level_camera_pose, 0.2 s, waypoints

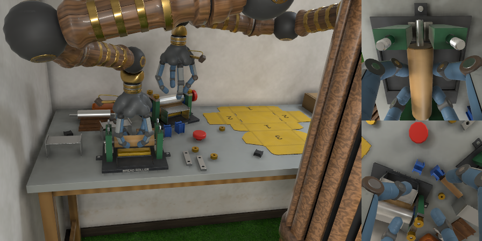R 6 405 1187, 0 100 1, -98 1 -20, 54, tips 0 -37 179, 67 0 178, 0 37 179, -67 0 179. L -134 523 965, 1 100 1, -83 0 56, 50, tips 0 35 177, 35 -4 177, 3 -35 176, -33 3 177. Base. Camera 594, 3 41 91, 100 -6 0
R501601547500600501402501480054t500500500i500500500m500500500r500500500 L466631491501600501417500556050t500500500i500500500m500500500r500500500 B500500500

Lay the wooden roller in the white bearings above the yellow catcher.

R501601547500600500402500480055i501500500m500501500 L466632491501600501417500556034t502484492i474519486m482521489r522482488
